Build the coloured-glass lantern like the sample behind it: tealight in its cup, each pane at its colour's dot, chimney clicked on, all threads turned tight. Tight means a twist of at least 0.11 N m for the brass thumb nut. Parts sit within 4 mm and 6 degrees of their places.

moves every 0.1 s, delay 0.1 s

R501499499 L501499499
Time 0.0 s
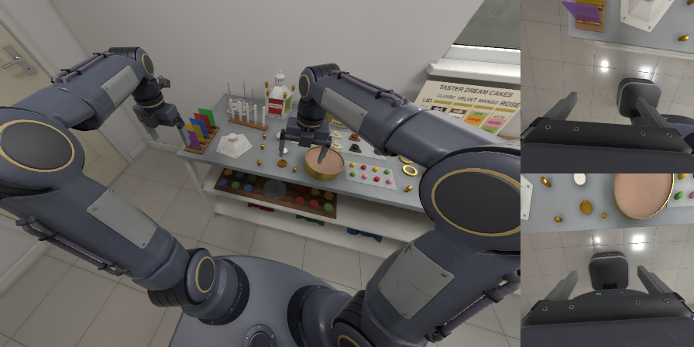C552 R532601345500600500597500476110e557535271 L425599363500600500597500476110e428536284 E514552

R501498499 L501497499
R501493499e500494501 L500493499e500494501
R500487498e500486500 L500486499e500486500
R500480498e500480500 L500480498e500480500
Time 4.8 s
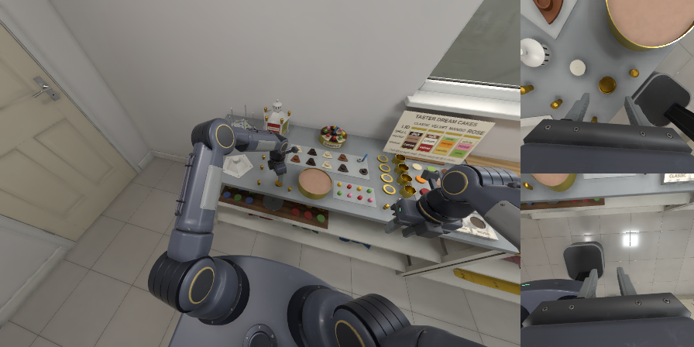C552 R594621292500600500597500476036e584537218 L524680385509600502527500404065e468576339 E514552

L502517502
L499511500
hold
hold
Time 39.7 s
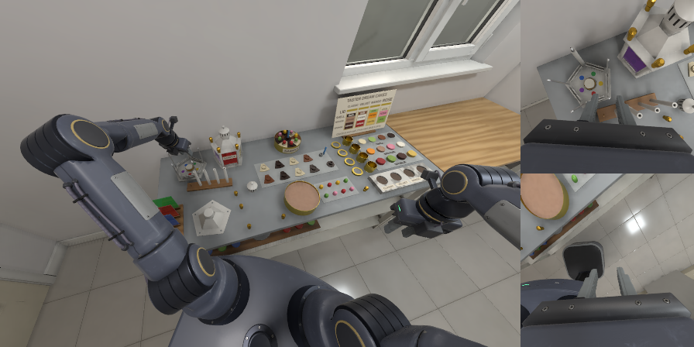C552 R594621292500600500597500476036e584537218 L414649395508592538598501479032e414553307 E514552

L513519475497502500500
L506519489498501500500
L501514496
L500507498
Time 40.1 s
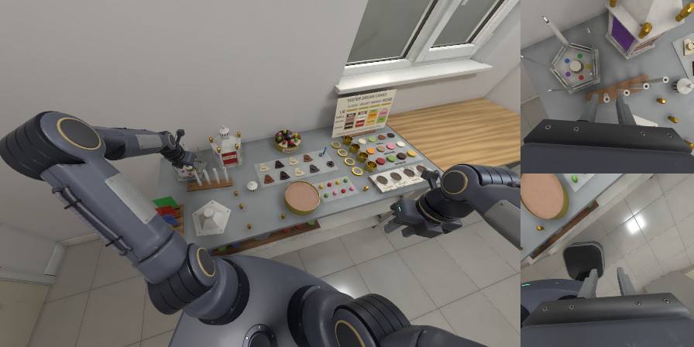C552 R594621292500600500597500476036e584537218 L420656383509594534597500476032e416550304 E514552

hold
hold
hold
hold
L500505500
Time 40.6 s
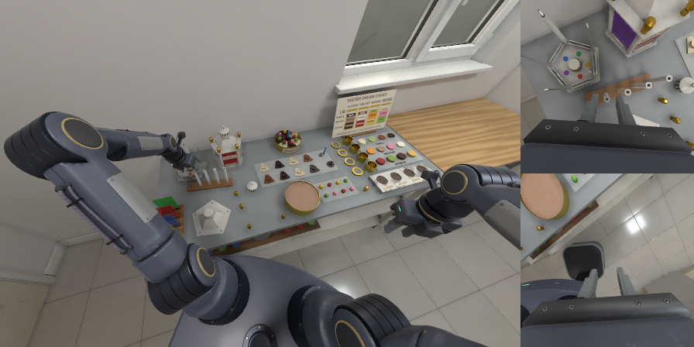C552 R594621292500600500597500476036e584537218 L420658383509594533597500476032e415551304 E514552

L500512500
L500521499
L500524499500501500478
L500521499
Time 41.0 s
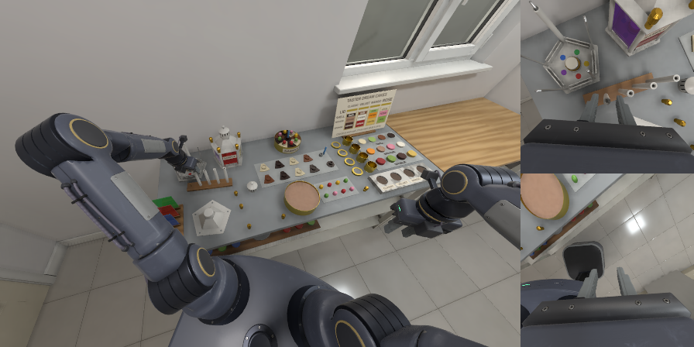C552 R594621292500600500597500476036e584537218 L420664383509594533597500475032e415553307 E514552

L500515499
L500507499
hold
hold
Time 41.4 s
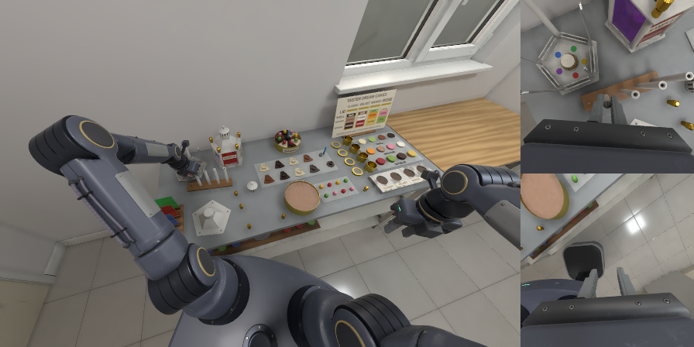C552 R594621292500600500597500476036e584537218 L420669383509594533597500475013e413556311 E514552

hold
L500500499500500500497
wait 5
L500494499
L500484499
L500467499500499501500
L499453500500498501500
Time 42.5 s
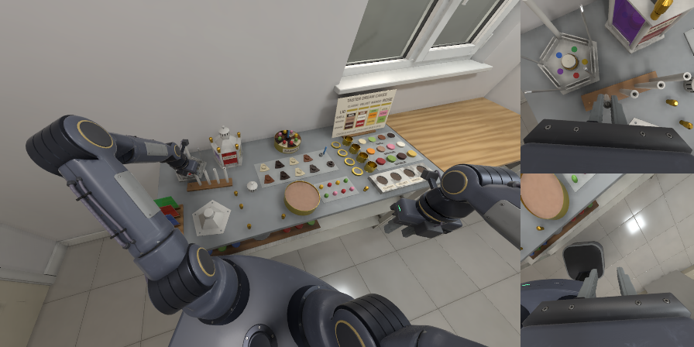C552 R594621292500600500597500476036e584537218 L420667383509594533597500475013e414555309 E514552

L495442503500495500500
L488437509500492500500
L476439517500489500500
L467447524500487500500
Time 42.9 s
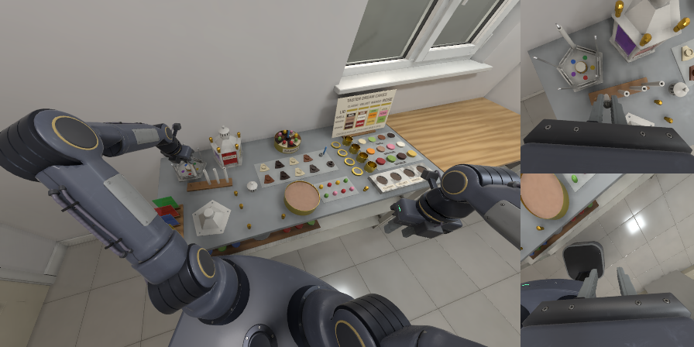C552 R594621292500600500597500476036e584537218 L419648384507594533598500480013e418546300 E514552

L457459530500486500500
L451468536500485500500
L447478538500486500500
L446484539501486500500
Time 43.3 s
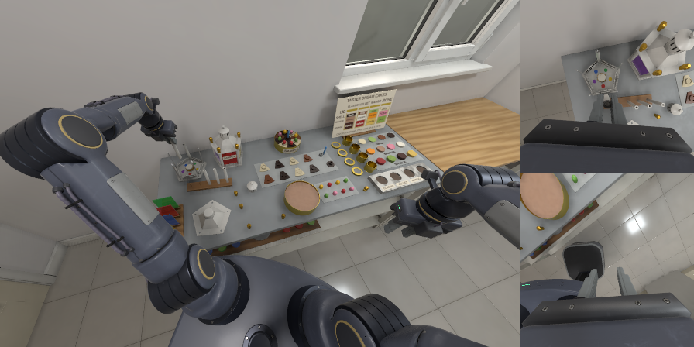C552 R594621292500600500597500476036e584537218 L402627397500594533600500500013e418548304 E514552

L449498535501488501500
L456511530501490501500
L471521520501493501500
L486523509501495500500
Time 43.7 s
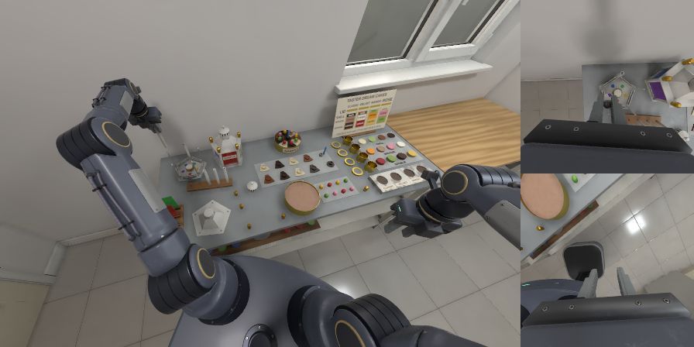C552 R594621292500600500597500476036e584537218 L382626411494594533599500517013e414564319 E514552

L496518502
L499512499
L500505499501500501500
hold
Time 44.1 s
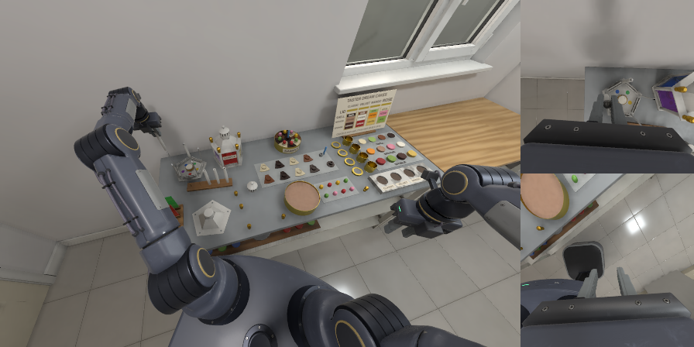C552 R594621292500600500597500476036e584537218 L378634414493594533598500521013e413570323 E514552

L501498499
hold
hold
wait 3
L500503499
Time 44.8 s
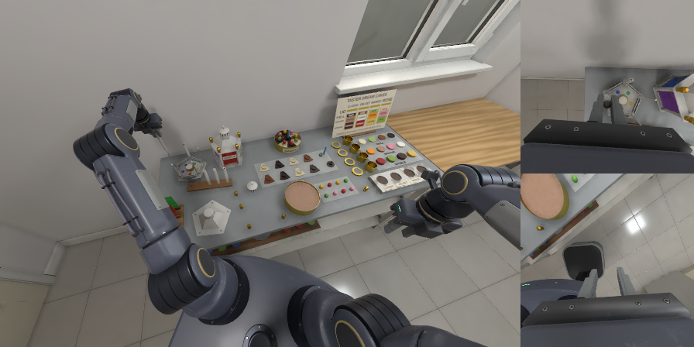C552 R594621292500600500597500476036e584537218 L378635414493594533598500521013e413569323 E514552

L500507500
L500512499
L500514499
L501519499
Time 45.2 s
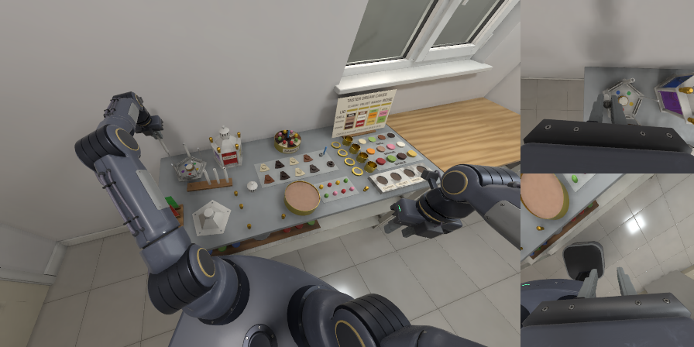C552 R594621292500600500597500476036e584537218 L378639414493594533598500521013e413570323 E514552

L501525499e494510503
L501535499
L500544499
L500544499500500500500
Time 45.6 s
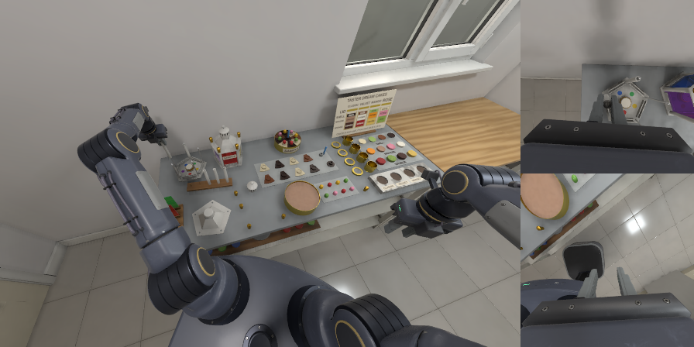C552 R594620292500600500597500476036e584537218 L378651414493594533598500521013e411574324 E514552

L501539499
L501529499
L501519499
L500512499
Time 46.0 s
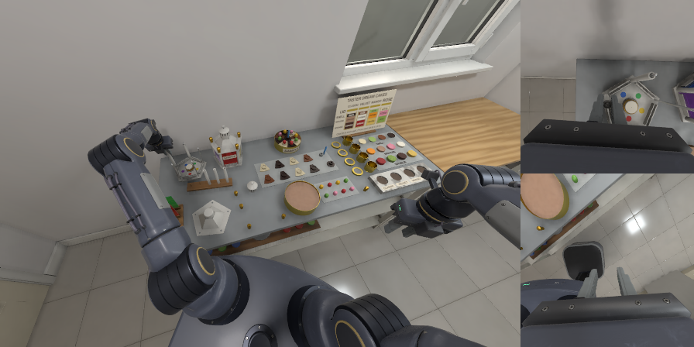C552 R594620292500600500597500476036e584537218 L378666414493594533598500521013e409581327 E514552

L501509499
L501505499
hold
hold
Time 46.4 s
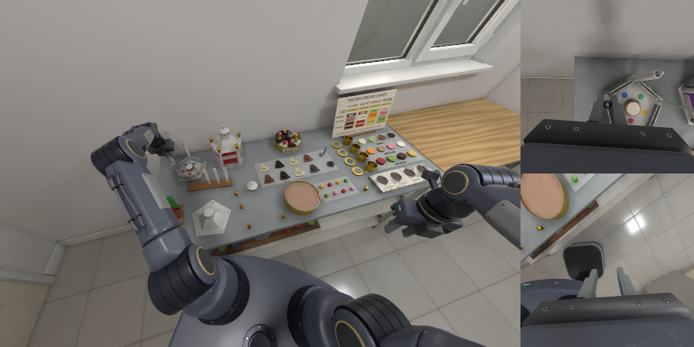C552 R594620292500600500597500476036e584537218 L378670414493594533598500521013e409583328 E514552

L500499499500500500520
hold
hold
hold
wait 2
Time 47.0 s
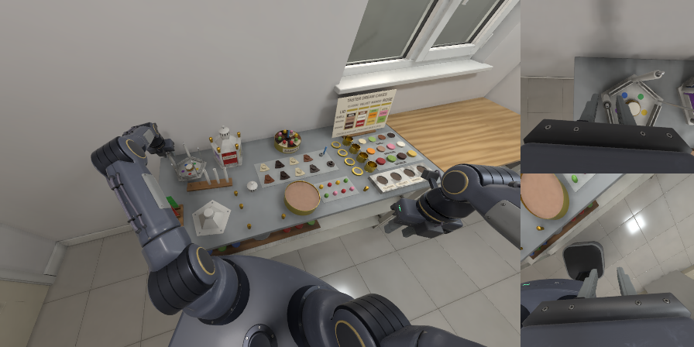C552 R594620292500600500597500476036e584537218 L378670414493594533598500521033e409583328 E514552

L501495499
L501488499
L501476499
L500464499
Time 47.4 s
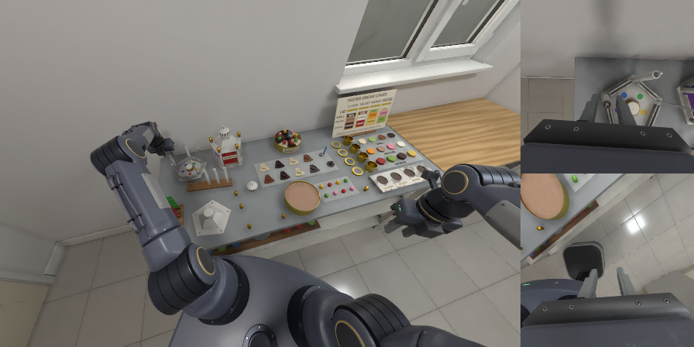C552 R594620292500600500597500476036e584537218 L378668414493594533598500521033e409582327 E514552

L509458496499503500500
L525462490499506500500
L544474485498510499500
L558484480497514499500
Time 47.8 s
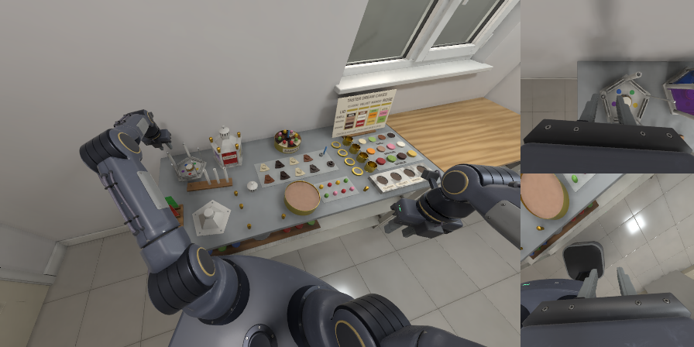C552 R594620292500600500597500476036e584537218 L382654413494594533598500518033e411572324 E514552

L564493478496517500500
L567497476495518500500
L566498476495519500500
L566498476495520500500
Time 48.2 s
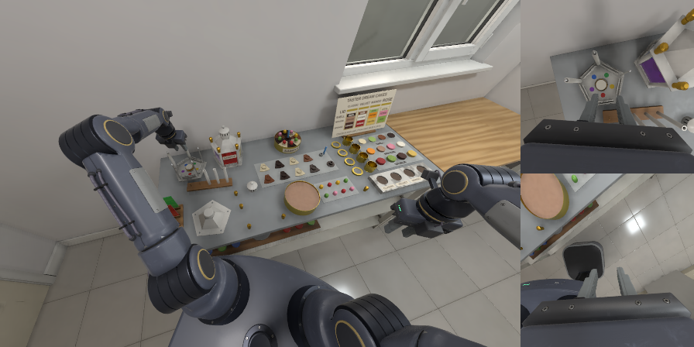C552 R594620292500600500597500476036e584537218 L407649404501596528600500496033e417560317 E514552

L566498476495520501500e512486494
L565498477495519501500
L563501477496517501500
L561505478497515501500
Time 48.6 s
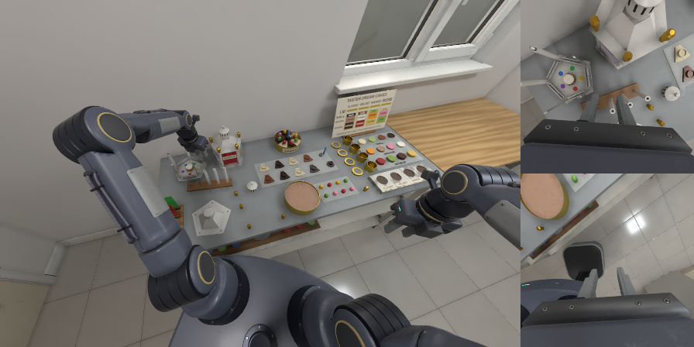C552 R594621292500600500597500476036e584537218 L434649395507598521595500468033e423553315 E514552

L550511482497512501500
L534517487498508500500
L516519493499504500500
L505515497
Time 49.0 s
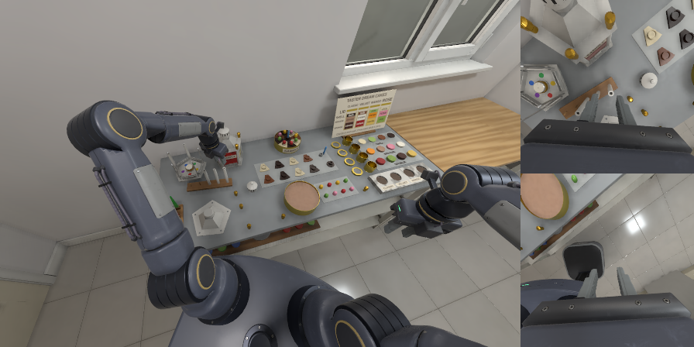C552 R594621292500600500597500476036e584537218 L454654388508598516588500452033e429552317 E514552

L501510499
hold
L499500499
hold
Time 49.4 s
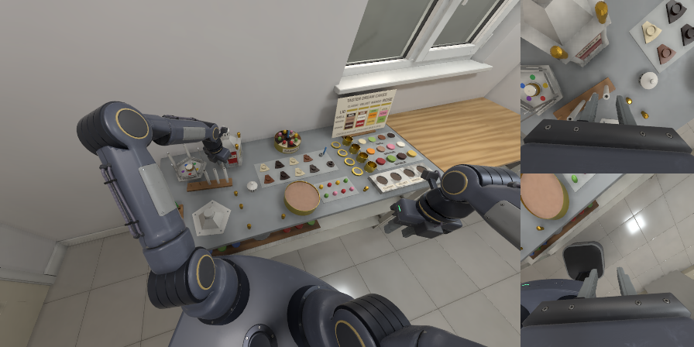C552 R594621292500600500597500476036e584537218 L456658387508598515587500451033e429554319 E514552

hold
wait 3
L499500500
hold
hold
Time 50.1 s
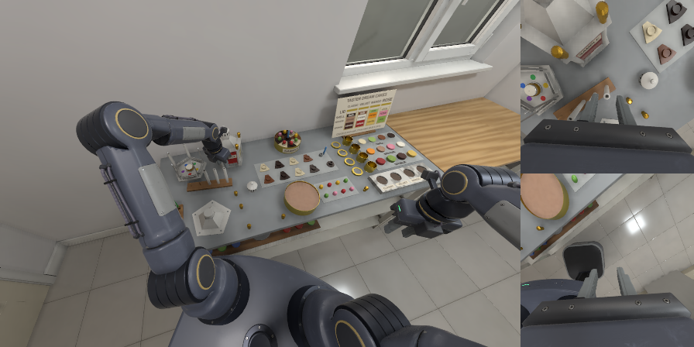C552 R594621292500600500597500476036e584537218 L456658387508598515587500451033e429554319 E514552

hold
L500505499
L500512499
L499521499
L499524500500500500477
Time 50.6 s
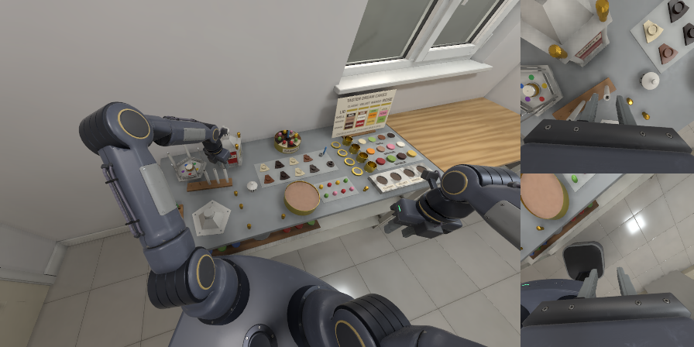C552 R594621292500600500597500476036e584537218 L456661387508598515587500451033e429555320 E514552

L500522499
L500514500
L500506499
hold
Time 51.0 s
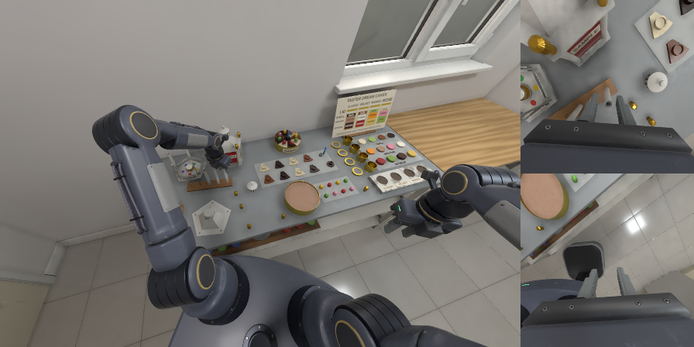C552 R594621292500600500597500476036e584537218 L456669387508599515587500451033e430559324 E514552

hold
hold
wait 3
L500492499
L500483500
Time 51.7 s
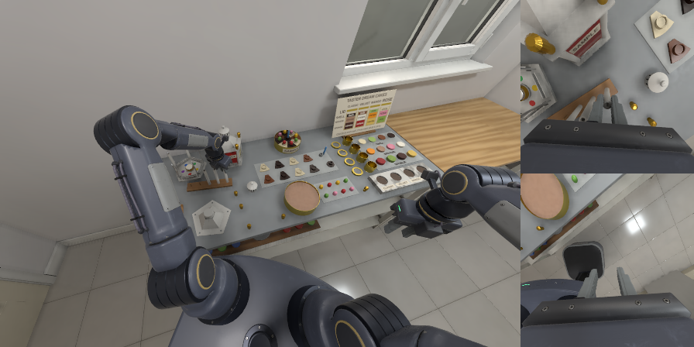C552 R594621292500600500597500476036e584537218 L456670387508599515587500451013e430559324 E514552

L499468500
L496457502500499500500
L484452513500495500500
L471453524500491500500
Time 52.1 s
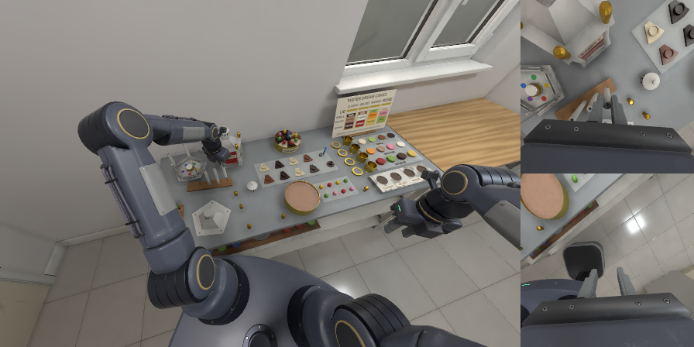C552 R594621292500600500597500476036e584537218 L455656388508598515588500452013e429554319 E514552

L459459534500488500500
L454464539500486500500
L453469540500485500500
L452469540500485500500
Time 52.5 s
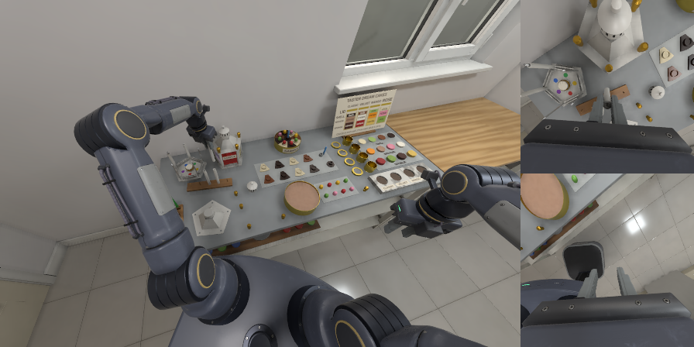C552 R594621292500600500597500476036e584537218 L441642400506599516594500466013e428555319 E514552

L456474537501487500500
L459479535501489500500
L467492528501491501500
L478505519501494501500
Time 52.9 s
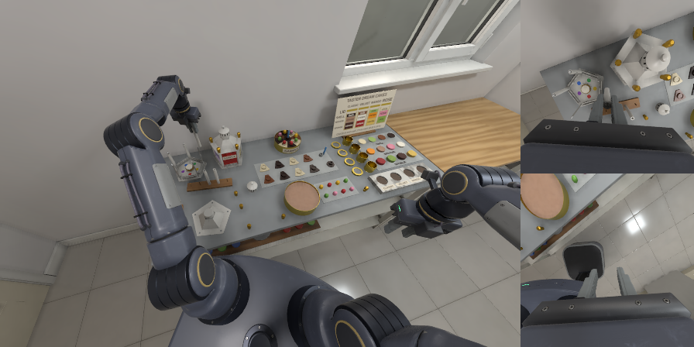C552 R594621292500600500597500476036e584537218 L421631418504599516599499485013e427566329 E514552

L488512509
L495510503
L499506499
L501502499
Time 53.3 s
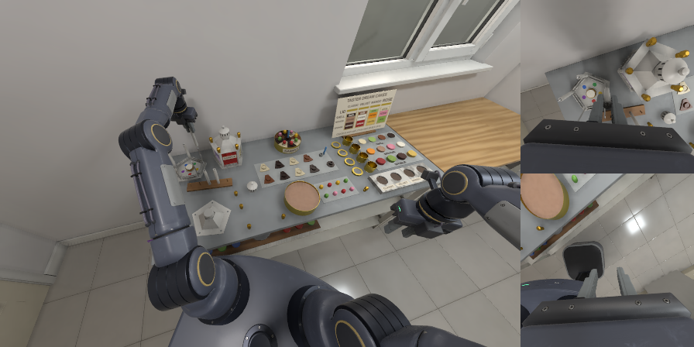C552 R594621292500600500597500476036e584537218 L416635422502599517599500489013e428574334 E514552

hold
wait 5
L501498498
hold
hold
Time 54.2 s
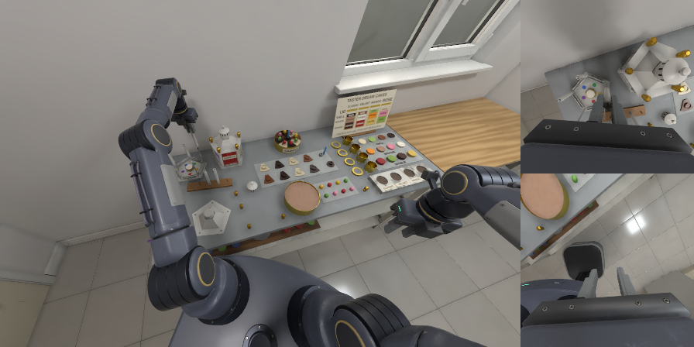C552 R594621292500600500597500476036e584537218 L417636422502598517599500489013e427574334 E514552

L500499499
hold
hold
hold
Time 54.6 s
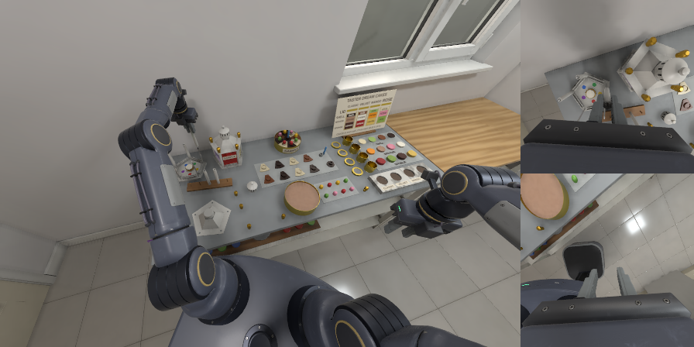C552 R594621292500600500597500476036e584537218 L417635422502598517599500489013e427574334 E514552

hold
L500503498
L500507498
L500511498
L500514498
L500519498
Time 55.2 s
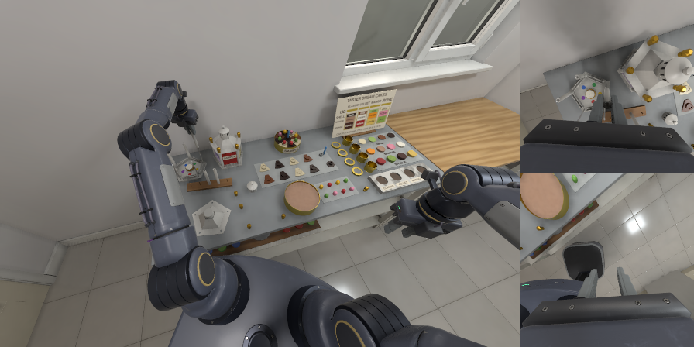C552 R594621292500600500597500476036e584537218 L417638421502598517599500489013e427574334 E514552

L500525499
L500535499
L500544499e494517506
L501546499e494519507
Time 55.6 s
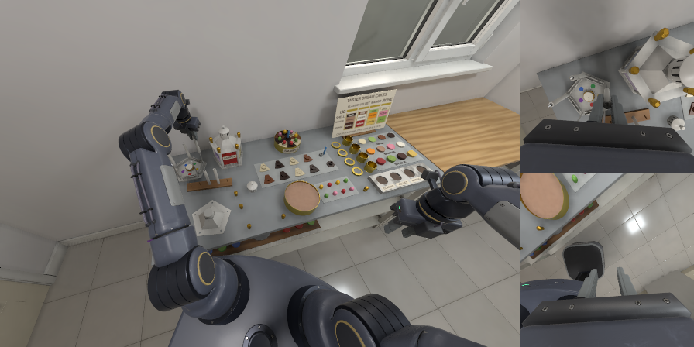C552 R594621292500600500597500476036e584537218 L417649421502598517599500489013e426577335 E514552

L501541499e496518507
L501531499e498514506
L500521498e499510504
L500513499e500508503
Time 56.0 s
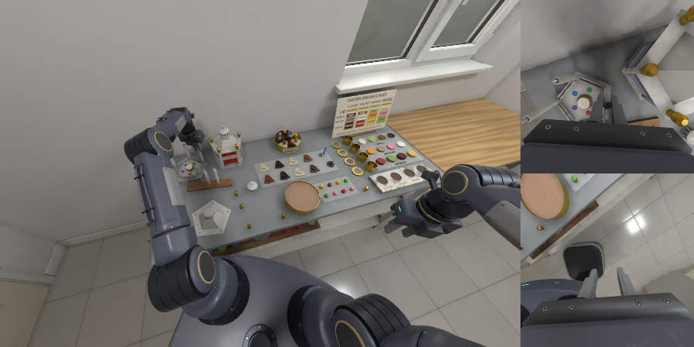C552 R594621292500600500597500476036e584537218 L417666421502599517599500489013e424584337 E514552

L500509499e500507503
L501505499e500504502
Le500501501
hold
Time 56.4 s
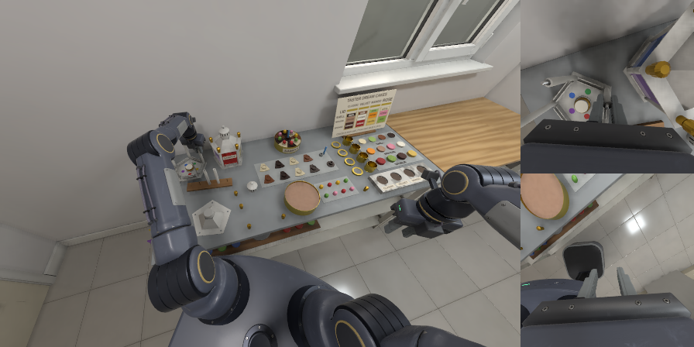C552 R594620292500600500597500476036e584537218 L417670421502598517599500489013e424586338 E514552

hold
L500499499499500500519
hold
hold
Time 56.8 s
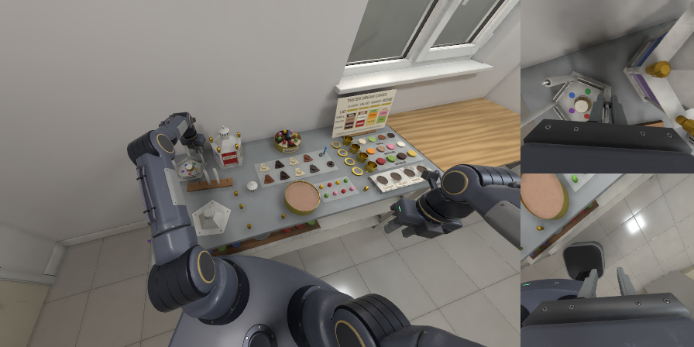C552 R594621292500600500597500476036e584537218 L417670421502599517599500489016e424586338 E514552

hold
hold
hold
L500495499
L500489499
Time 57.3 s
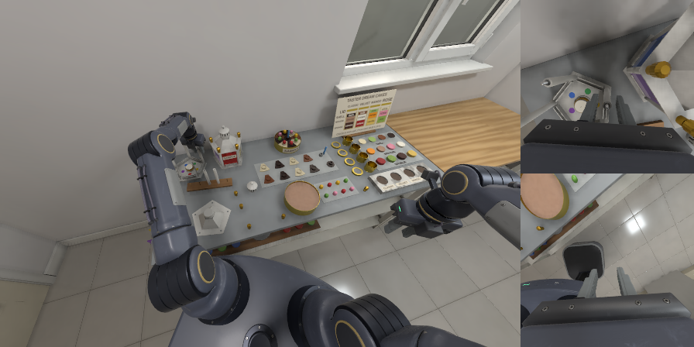C552 R594621292500600500597500476036e584537218 L417670421502599516599500489032e424586338 E514552

L501476499
L501463499
L505457489499503501500
L511461473497508501500
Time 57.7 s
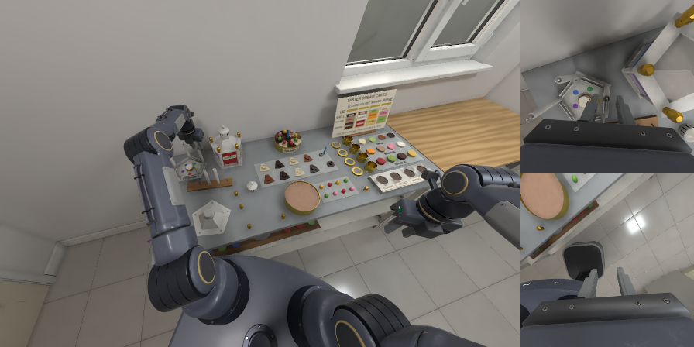C552 R594621292500600500597500476036e584537218 L417660421502599517599500489032e425582336 E514552

L518473455495513501500
L523484442492517501500
L526495437491519502500
L526503437492519503500
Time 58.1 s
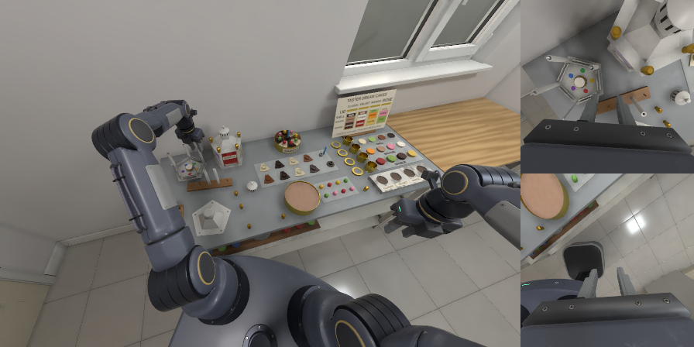C552 R594621292500600500597500476036e584537218 L424650403502600508595500470032e424565326 E514552

L521510447494515502500
L514517463495510501500
L507520481497506501500
L503517493
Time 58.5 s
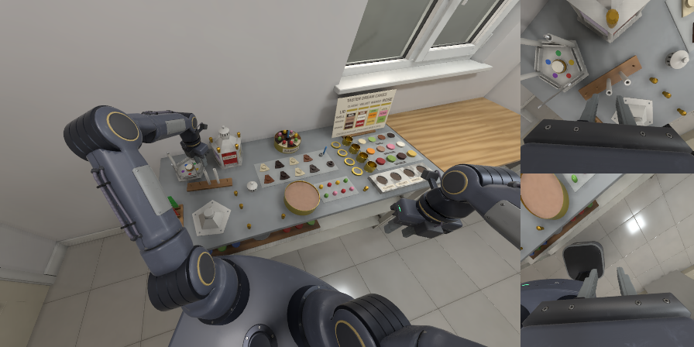C552 R594621292500600500597500476036e584537218 L432655384500600500588500452032e424555317 E514552

L501510498
hold
hold
hold
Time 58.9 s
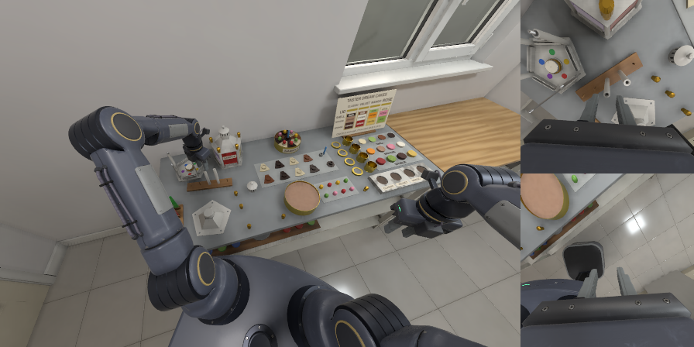C552 R594621292500600500597500476036e584537218 L432659383500600500587500451032e424556319 E514552

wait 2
L500505499
L500512499
L499520499e495511508
L499524499500500499478
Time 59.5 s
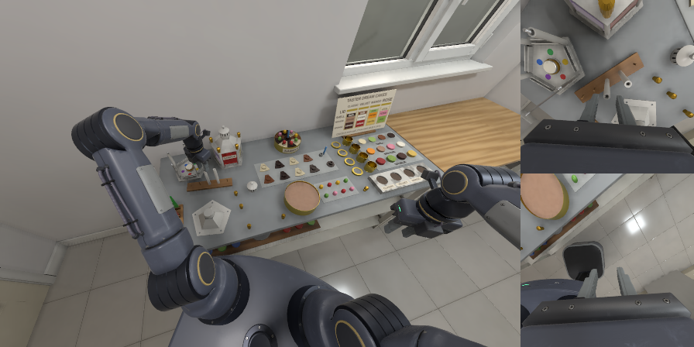C552 R594621292500600500597500476036e584537218 L432661383500600500587500451032e424557320 E514552

L500520499
L500514499
L500506499
hold
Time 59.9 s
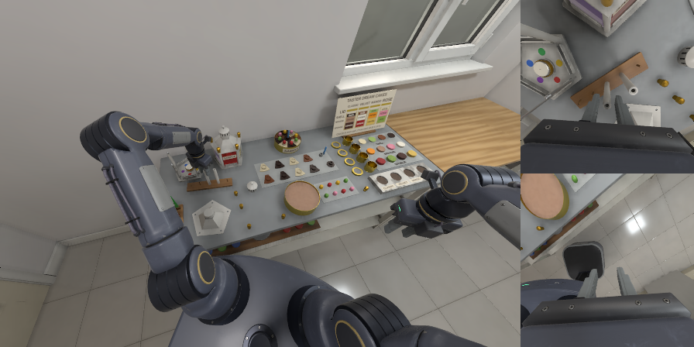C552 R594621292500600500597500476036e584537218 L432670383501600500587499451021e422562323 E514552

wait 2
L500499500500500500497
L500499500500500500497
L500499499500500500497
L500499499500500500497
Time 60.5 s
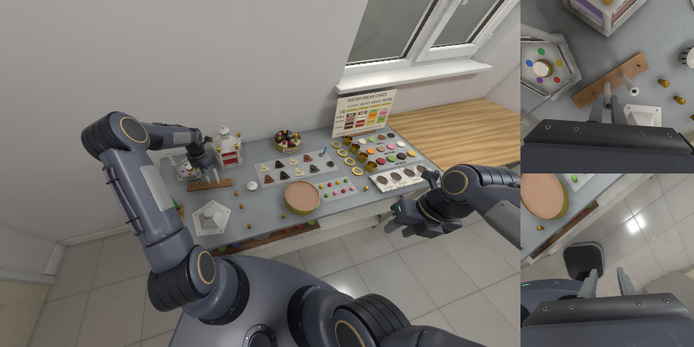C552 R594621292500600500597500476036e584537218 L432670383500600499587499451014e422562323 E514552

L500499499500500500506
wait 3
L500492499
L500483499
L500467499
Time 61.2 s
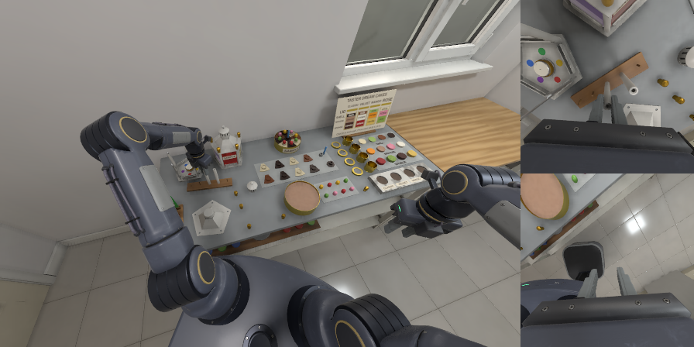C552 R594621292500600500597500476036e584537218 L432668383501600499587499451013e422562323 E514552

L497454500500498501500
L485444502500494500500
L472444504500490500500
L456448507500487500500
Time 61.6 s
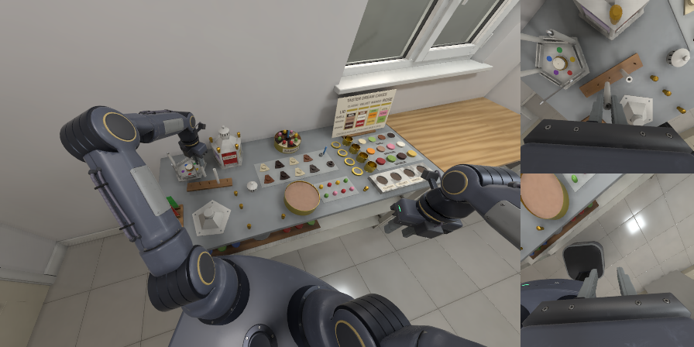C552 R594621292500600500597500476036e584537218 L428649384500600500590500456013e423555316 E514552

L449456509500486500500
L444460511500484500500
L444465511500485500500
L448477510500487500500
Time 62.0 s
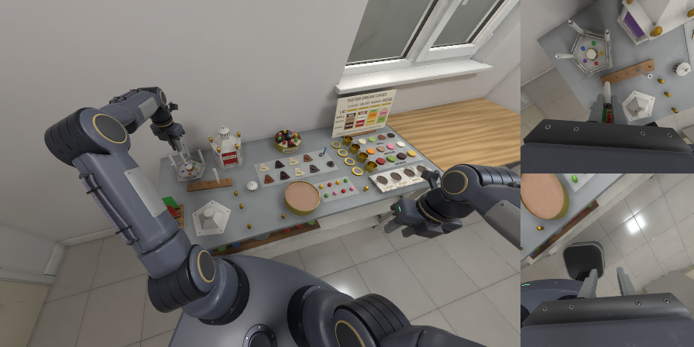C552 R594621292500600500597500476036e584537218 L407631389501600500597499476013e420554313 E514552

L455492508500490500500
L469508505500493501500
L484519502501496501500
L495519500
